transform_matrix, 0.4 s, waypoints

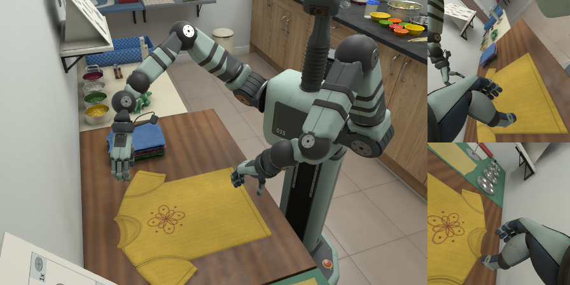R 564 -283 176, 0 0 -100, 78 62 0, 50, tips 12 8 105, 18 70 106, 3 71 105, -10 71 102. L 377 24 177, -1 0 -100, 1 100 0, 50, tips 12 -8 104, 18 -70 106, 3 -71 105, -10 -72 102. Base. Camera 938 401 835, -59 -54 -60, -67 74 0
right matrix: -0.624 0.782 -0.001 0.564 0.782 0.624 0.004 -0.283 0.004 0.002 -1.000 0.176; gripper: 0.050; thumb: 0.012 0.008 0.105; index: 0.018 0.070 0.106; middle: 0.003 0.071 0.105; ring: -0.010 0.071 0.102
left matrix: -1.000 0.010 -0.006 0.377 0.010 1.000 0.000 0.024 0.006 0.000 -1.000 0.177; gripper: 0.050; thumb: 0.012 -0.008 0.104; index: 0.018 -0.070 0.106; middle: 0.003 -0.071 0.105; ring: -0.010 -0.072 0.102
base: 0.000 0.000 0.000

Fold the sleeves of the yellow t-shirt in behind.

right matrix: -0.764 0.645 0.002 0.575 0.645 0.764 0.007 -0.306 0.003 0.007 -1.000 0.088; thumb: 0.012 0.008 0.104; index: 0.018 0.071 0.106; middle: 0.003 0.071 0.106
left matrix: -0.948 0.317 -0.006 0.302 0.317 0.948 0.007 -0.073 0.008 0.005 -1.000 0.087; middle: 0.003 -0.070 0.105; ring: -0.010 -0.071 0.102
